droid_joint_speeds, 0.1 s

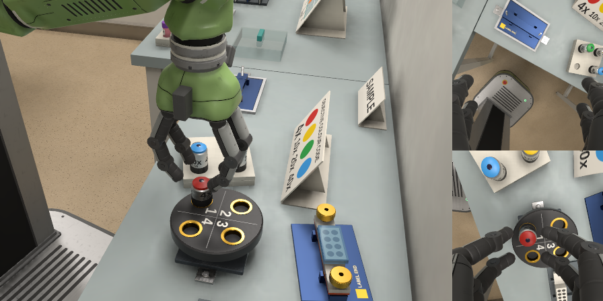R joints -15 24 16 65 131 132 138, 573 -71 105, 0 0 -100, 99 14 0, 33, tips 19 -25 146, 18 25 147, -18 25 146, -18 -25 146. L joints 0 -57 65 117 120 148 -105, 326 199 222, 22 0 -98, 69 -71 15, 126, tips 18 74 147, 18 -74 147, -18 -74 147, -18 74 147. Torso joints 789. Camera 827 -467 481, -39 70 -60, 87 49 2

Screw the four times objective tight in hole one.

[0.00, -0.13, 0.44, -0.12, -0.21, 0.32, -2.17, 0.74, 0.000, 0.000, 0.000, 0.000, 0.000, 0.000, 0.000, 0.000, 0.000, 0.000, 0.000, 0.000, 0.00, 0.00, 0.00, 0.00, 0.00, 0.00, 0.00, 0.00, 0.000, 0.000, 0.000, 0.000, 0.000, 0.000, 0.000, 0.000, 0.000, 0.000, 0.000, 0.000, 0.000]
